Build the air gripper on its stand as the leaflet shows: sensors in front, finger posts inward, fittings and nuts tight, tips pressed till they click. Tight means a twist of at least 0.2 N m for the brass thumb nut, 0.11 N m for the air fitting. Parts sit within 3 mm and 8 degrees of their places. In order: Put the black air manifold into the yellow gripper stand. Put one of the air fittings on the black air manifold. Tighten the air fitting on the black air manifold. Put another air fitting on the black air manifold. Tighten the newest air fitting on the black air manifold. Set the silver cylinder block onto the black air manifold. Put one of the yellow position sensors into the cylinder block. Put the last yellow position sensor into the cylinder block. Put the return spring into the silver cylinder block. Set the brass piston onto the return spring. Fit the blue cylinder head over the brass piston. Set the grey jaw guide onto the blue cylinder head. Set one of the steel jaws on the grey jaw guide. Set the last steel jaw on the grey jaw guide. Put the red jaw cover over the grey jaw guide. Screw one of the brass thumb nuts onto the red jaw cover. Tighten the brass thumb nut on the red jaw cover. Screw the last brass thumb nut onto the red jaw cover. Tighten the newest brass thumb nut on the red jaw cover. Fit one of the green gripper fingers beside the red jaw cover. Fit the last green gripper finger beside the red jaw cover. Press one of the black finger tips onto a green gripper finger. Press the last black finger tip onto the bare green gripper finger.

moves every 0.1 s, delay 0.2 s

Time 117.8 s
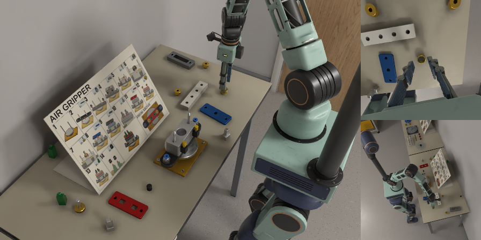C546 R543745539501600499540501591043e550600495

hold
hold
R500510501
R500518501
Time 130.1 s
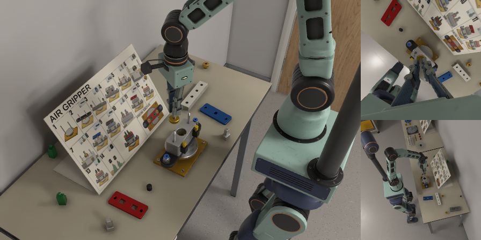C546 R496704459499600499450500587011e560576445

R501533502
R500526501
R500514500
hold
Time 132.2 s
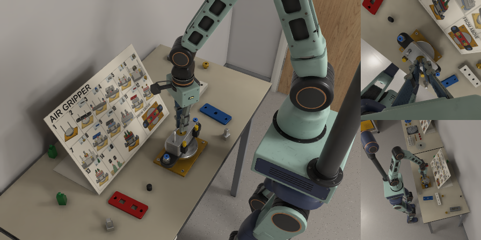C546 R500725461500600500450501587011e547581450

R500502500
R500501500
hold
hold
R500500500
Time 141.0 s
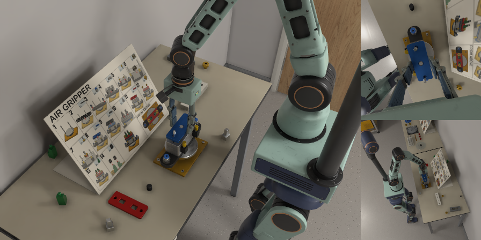C546 R500725461501600500413501550047e548581452

hold
R500500500
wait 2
R500500500500500500512
Re499500496
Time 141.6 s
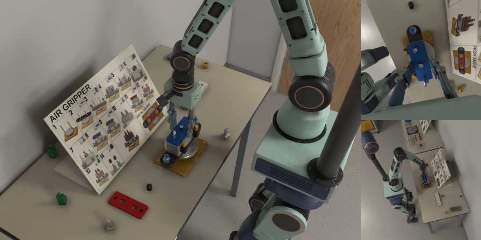C546 R500728461500600500414500550047e545582454

hold
hold
hold
hold
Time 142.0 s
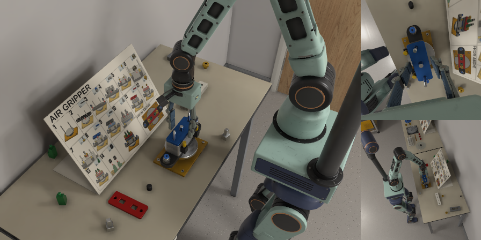C546 R500728461500600500413500550059e544582453

R500494500
R500484501
R500473508500503500500
R500464520500507500500
R500466534500513500503
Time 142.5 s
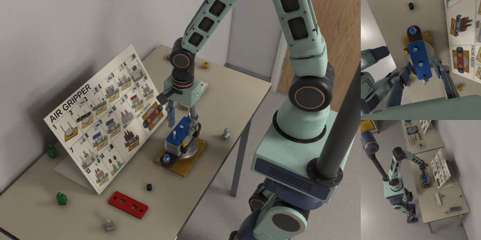C546 R500725461500600500414500550059e547581452

R501478548500518499500
R500491558500522499500
R500503562500523499500
R500510563500524500500
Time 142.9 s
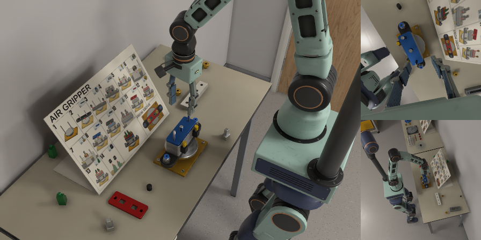C546 R500711475500600500424500565062e556578452

R500514562500524500500
R500516562501523500500
R500518560501523500500
R500519560501523500500
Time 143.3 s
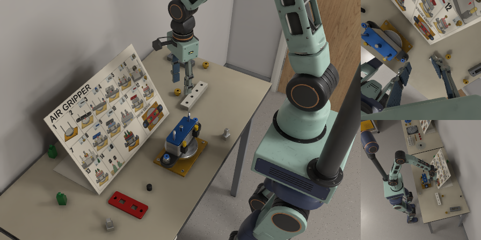C546 R500715502501600498452502588062e549583464

R500520560501523501500
R500521560502523501500
R500522559502523500500
R499523559501522500500
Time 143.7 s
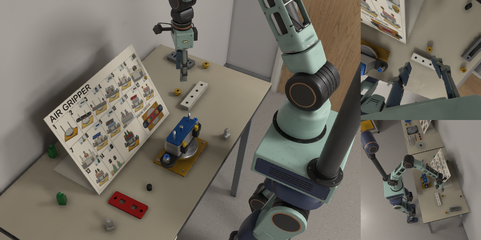C546 R500723528501600498485502599062e540594479

R499524559501522501500
R500524559501523501500
R500524558501523500500
R499525557501521500500
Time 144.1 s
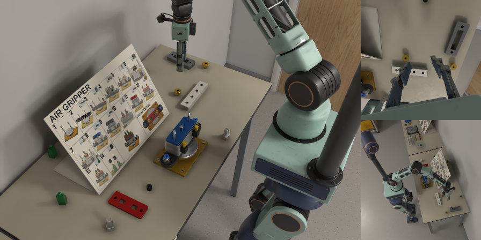C546 R501733554501600498519502598062e534610494

R499524554502520501500
R499520544502517501500
R499514531502512501500
R499508517501507501500
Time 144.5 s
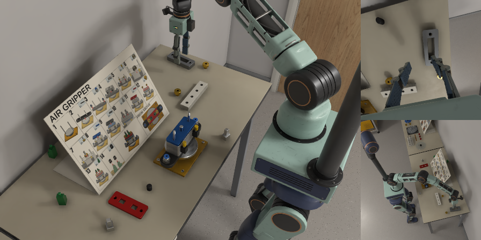C546 R501744581501600498552501585062e533639511

R499503507
hold
hold
hold
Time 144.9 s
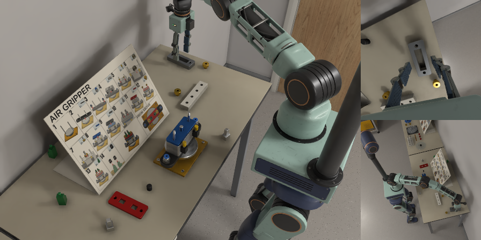C546 R501747588500600498560501580062e535646514

hold
R499510500
R499520499
R500519499
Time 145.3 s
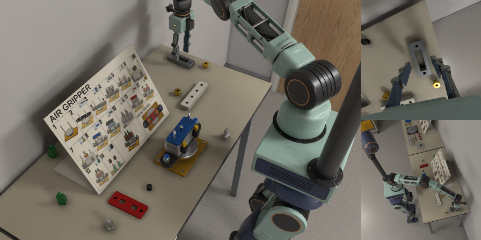C546 R501747588500600499560501580062e534647514

R500510501
hold
hold
hold
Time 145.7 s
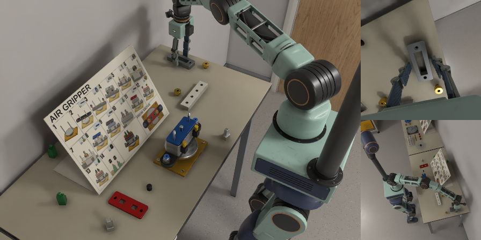C546 R501754588500600499560501580062e534650514

R500500499500500500476
hold
hold
hold
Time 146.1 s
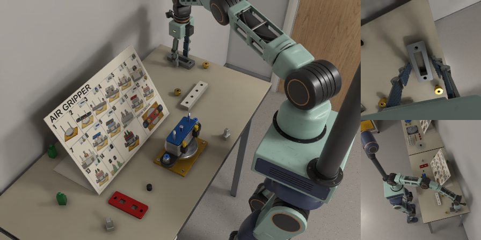C546 R501754588500600499560501580060e534650514

hold
hold
R500499500
R500490497500499500500
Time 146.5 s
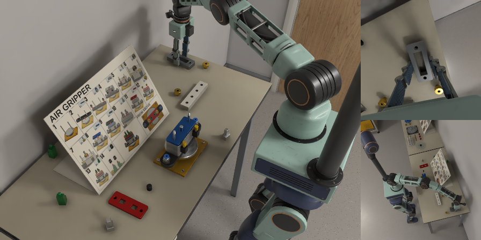C546 R501754588500600499560501580047e534650514

R500477493500497500500
R499460484501493500500e494455484
R500448474501490500500e494442477
R500446466500488500500
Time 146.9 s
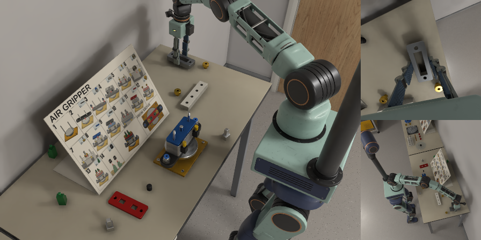C546 R501751586500600499558501581047e534645513

R501449463499486499500
R501454460499485499500
R499457457499484499500
R500461453499482499500
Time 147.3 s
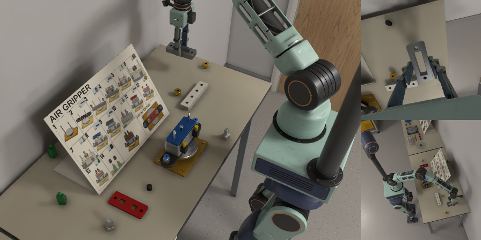C546 R501730573500600500543500591047e533620501

R500466450499481500500
R500474446499480500500
R500481443499478499500
R500489441499477499500
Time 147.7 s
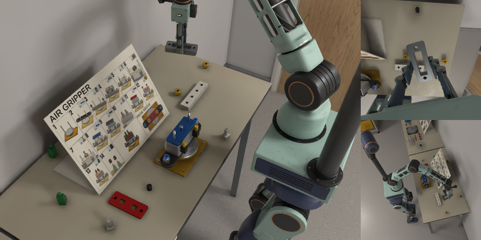C546 R500712550500600500514500599047e540596482

R499495441499478500500
R500498441499478500500
R500498441500477499500
R500497440500477499500
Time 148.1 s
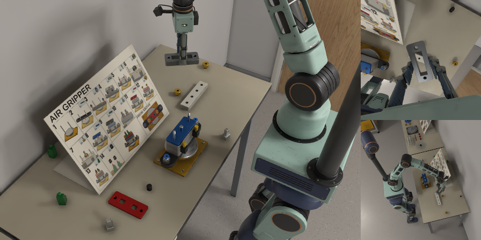C546 R500709528500600500484500599047e546588472

R500498439499477500500
R500498441499478500500
R500498441499478499500
R500498441499478499500
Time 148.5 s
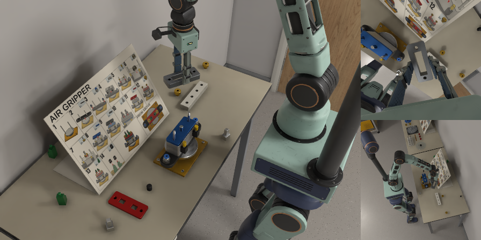C546 R500709501500600501451500587047e552581460

R500498442499478500500
R500499448499480500500
R500502456499484500500
R500507469499489500500
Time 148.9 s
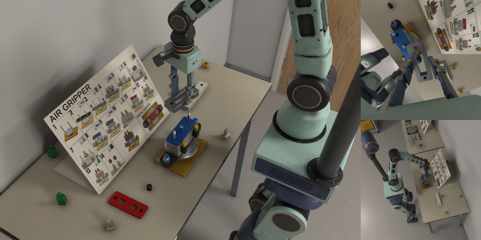C546 R500709476501600500425500566047e558577451

R500510482499493500500
R500507492499496500500
hold
hold
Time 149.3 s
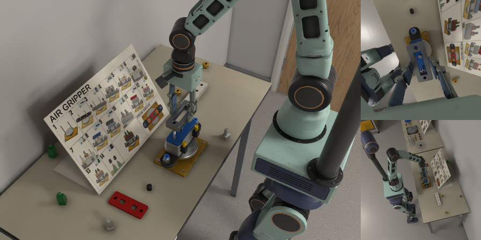C546 R500713461501600500413501550047e557577449

hold
hold
R500500501
R500501501
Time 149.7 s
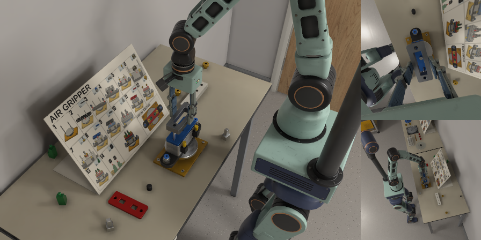C546 R500713461501600499413501550047e557577449

R500502500
R501503500
R501503500
R500503500
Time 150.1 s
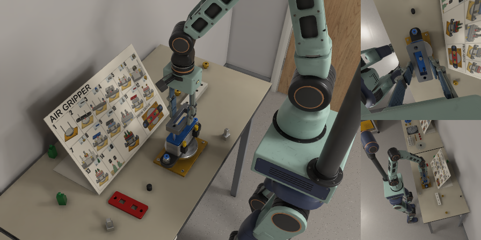C546 R500714461501600499413501550047e556577449

R500503500
R500502500
R500500500
hold
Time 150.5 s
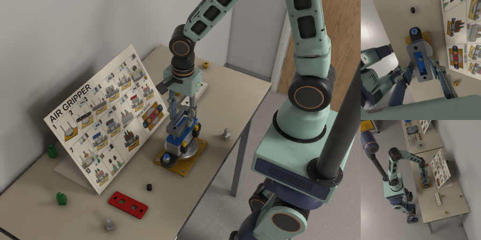C546 R500716461501600499413501550047e554578450

hold
R501505500
R501512500
R500514500
R500513500
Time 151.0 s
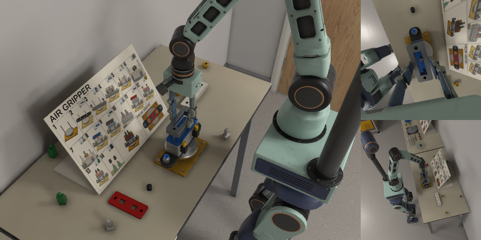C546 R500718461501600500413501550047e553578450

R500508499
R500503500
R500500500
hold
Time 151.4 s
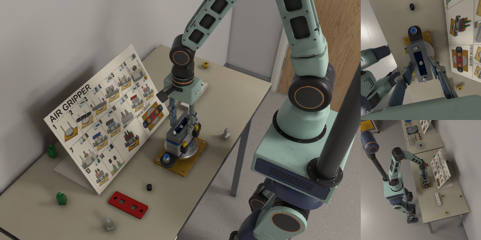C546 R500724461501600499413501550047e548581452

hold
hold
R500501500500501500512
hold
R501500500500500500500
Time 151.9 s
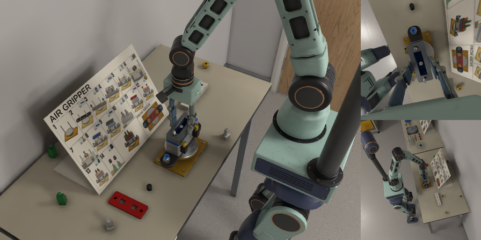C546 R500724461501600500413501550047e547581452

hold
R500498500
R500493500
R500486500
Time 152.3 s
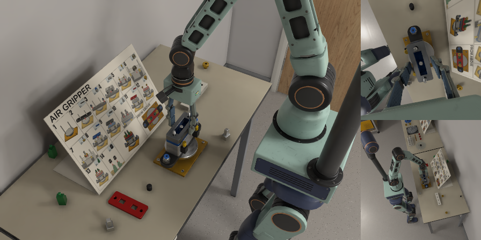C546 R500724461501600500413501550059e547581452

R500477500
R500472500
R500475500
R500482500
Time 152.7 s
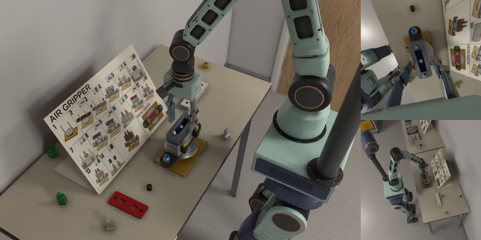C546 R500718461501600500414501550060e552579450

R500490500
hold
hold
hold
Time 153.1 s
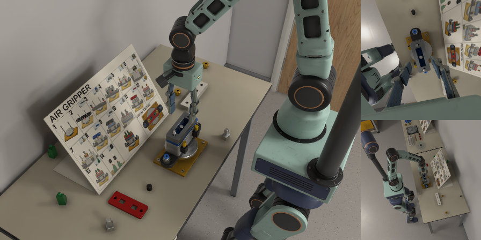C546 R500710461501600500414501550059e559576448

B497502500
B490509500
B480518500
B474523500
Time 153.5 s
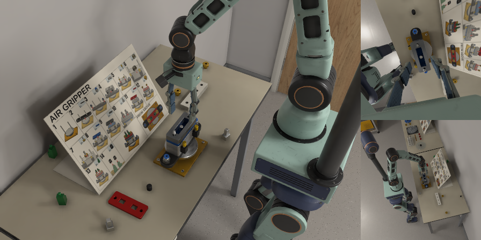C546 R501710461501600499414501550059e560576446

B474522500
B481517500
B491508500
hold
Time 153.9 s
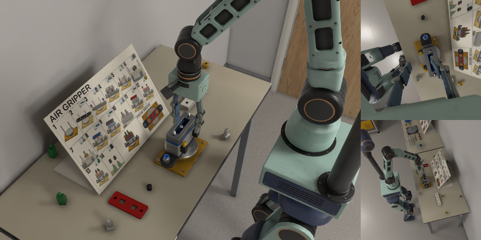C546 R505710448501600500414501550059e563576435

hold
hold
hold
hold
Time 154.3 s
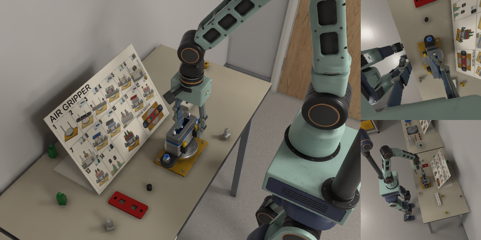C546 R505710446501600500414501550059e564576432

hold
R507500507500502500467
R516501516500504500500
R527503526500506500500
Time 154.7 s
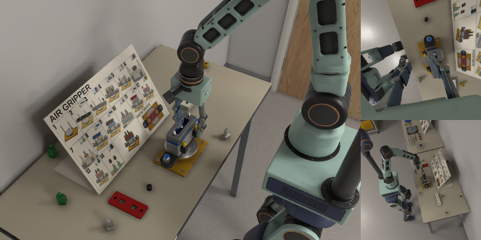C546 R506710446501600500414501550059e564576432

R535507533500508500500
R538516536500509500500
R537525535500509500500
R535532533501508499500
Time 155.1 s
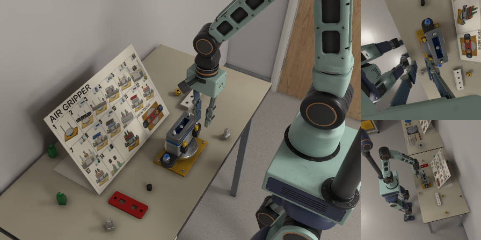C546 R518712458500600499419501559027e569575433

R533536531501508499500
R530539529501507500500
R527540526501506500500
R519534518501504499500
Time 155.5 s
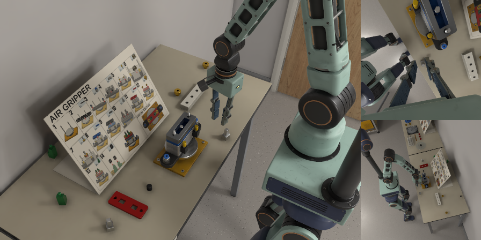C546 R535729473500600499428501569026e562580448

R510525509501502499500
R503514503501501500500
hold
hold
